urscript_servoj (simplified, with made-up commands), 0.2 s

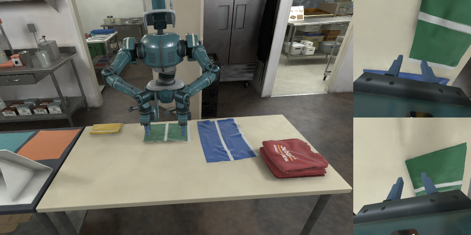R joints 77 16 -90 65 80 -81 -38, 558 -85 874, 2 0 -100, -100 5 -1, 48. L joints 74 16 -82 59 76 -85 -51, 574 111 873, -1 0 -100, -100 6 1, 48. Torso joints 422. Base. Camera 1466 78 1524, -85 0 -53, 3 100 -5
right: servoj([1.3477, 0.2845, -1.5728, 1.1263, 1.3959, -1.4073, -0.6669])
right: rq_move(143)
left: servoj([1.2891, 0.2843, -1.4391, 1.0279, 1.3185, -1.4804, -0.8911])
left: rq_move(144)
set_torso([0.422])
set_base([0.000, 0.000, 0.0000])

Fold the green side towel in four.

right: servoj([1.3356, 0.3410, -1.5596, 1.2708, 1.3758, -1.4040, -0.4414])
left: servoj([1.3038, 0.2626, -1.4436, 0.9849, 1.3484, -1.4762, -1.0443])
left: rq_move(143)
set_base([0.000, 0.000, -0.0001])
